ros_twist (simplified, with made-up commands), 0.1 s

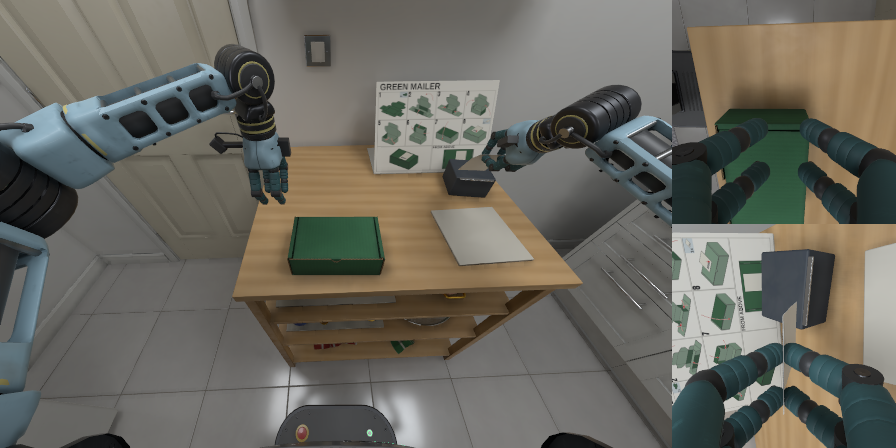R 633 -389 205, 71 -4 -70, -70 3 -72, 0, tips 19 -6 130, 19 6 130, -19 5 130, -19 -6 131. L 519 132 183, 0 0 -100, 100 0 0, 22, tips 19 19 131, 19 -19 131, -19 -19 131, -19 19 131. Base. Head 0 47. Camera 134 -1 500, 68 0 -73, 0 -100 0

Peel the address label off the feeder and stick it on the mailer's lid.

right_twist: {linear: {x: -0.135, y: 0.138, z: 0.000}, angular: {x: -0.01, y: 0.01, z: 0.21}}
right_gripper: {position: 0.000}
right_thumb: {thumb_x: 0.000, thumb_y: 0.000, thumb_z: 0.000}
right_index: {index_x: 0.000, index_y: 0.000, index_z: 0.000}
right_middle: {middle_x: 0.000, middle_y: 0.000, middle_z: 0.000}
right_ring: {ring_x: 0.000, ring_y: 0.000, ring_z: 0.000}
left_twist: {linear: {x: 0.000, y: 0.000, z: 0.000}, angular: {x: 0.00, y: 0.00, z: 0.00}}
left_gripper: {position: 0.022}
left_thumb: {thumb_x: 0.000, thumb_y: 0.000, thumb_z: 0.000}
left_index: {index_x: 0.000, index_y: 0.000, index_z: 0.000}
left_middle: {middle_x: 0.000, middle_y: 0.000, middle_z: 0.000}
left_ring: {ring_x: 0.000, ring_y: 0.000, ring_z: 0.000}
cmd_vel: {linear: {x: 0.000, y: 0.000}, angular: {z: 0.00}}
head: {pan: 0.00, tilt: 0.00}
